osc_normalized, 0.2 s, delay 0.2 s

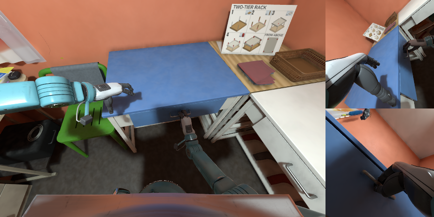R 544 -105 700, 92 18 -33, 33 6 94, 0, tips 14 40 123, 21 49 124, 4 48 123. L 474 172 897, 21 -8 -97, -69 69 -21, 96, tips 15 12 123, 22 -105 124, 4 -106 126. Base. Head 0 55. Camera 166 0 1289, 57 0 -82, 0 -100 0

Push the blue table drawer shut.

[-0.006, -0.002, 0.002, 0.000, 0.000, 0.000, 0.67, 0.000, -0.033, 0.000, 0.001, 0.023, 0.002, -0.001, 0.022, 0.001, 0.000, 0.000, 0.000, 0.000, 0.000, 0.000, -0.99, 0.000, 0.000, 0.000, 0.000, 0.000, 0.000, 0.000, 0.000, 0.000, 0.000, 0.000, 0.000, 0.000, 0.000]
